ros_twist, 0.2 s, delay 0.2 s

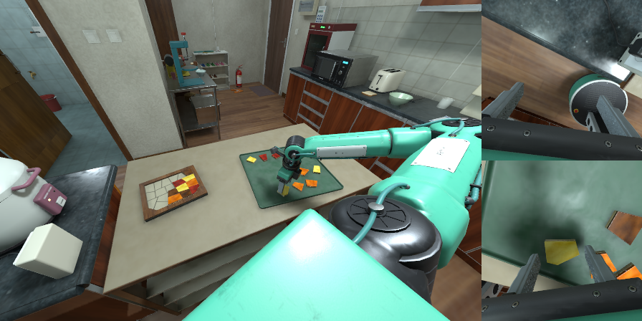R 362 -485 867, 0 -1 -100, 22 -97 1, 66. L 498 464 1057, 0 0 -100, 0 -100 0, 110. Base. Head -37 42. Camera 119 -51 1428, 59 -45 -67, -61 -79 0

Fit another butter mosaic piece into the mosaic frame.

right_twist: {linear: {x: -0.001, y: -0.001, z: -0.030}, angular: {x: 0.00, y: 0.00, z: 0.00}}
right_gripper: {position: 0.066}
left_twist: {linear: {x: 0.000, y: 0.000, z: 0.000}, angular: {x: 0.00, y: 0.00, z: 0.00}}
left_gripper: {position: 0.110}
cmd_vel: {linear: {x: 0.000, y: 0.000}, angular: {z: 0.00}}
head: {pan: 0.00, tilt: 0.00}
